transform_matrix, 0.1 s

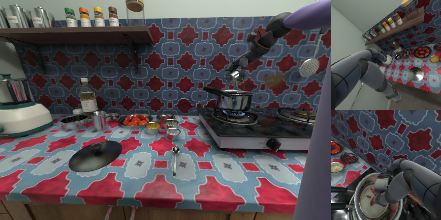R 400 -658 283, 14 17 -97, 80 -60 1, 58, tips 17 2 106, 26 76 106, 7 76 106. L 440 -68 652, 5 0 -100, -100 0 -5, 83, tips 17 11 104, 26 -92 107, 7 -92 107. Camera 226 -66 291, 70 -65 -30, -68 -73 0
right matrix: 0.586 0.798 0.143 0.400 0.779 -0.603 0.171 -0.658 0.222 0.011 -0.975 0.283; gripper: 0.058; thumb: 0.017 0.002 0.106; index: 0.026 0.076 0.106; middle: 0.007 0.076 0.106
left matrix: 0.000 -0.999 0.053 0.440 -1.000 0.000 0.002 -0.068 -0.002 -0.053 -0.999 0.652; gripper: 0.083; thumb: 0.017 0.011 0.104; index: 0.026 -0.092 0.107; middle: 0.007 -0.092 0.107

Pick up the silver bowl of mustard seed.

right matrix: 0.605 0.758 0.246 0.401 0.708 -0.653 0.271 -0.660 0.365 0.010 -0.931 0.281; gripper: 0.042; thumb: 0.015 0.020 0.105; index: 0.026 0.063 0.104; middle: 0.007 0.069 0.105
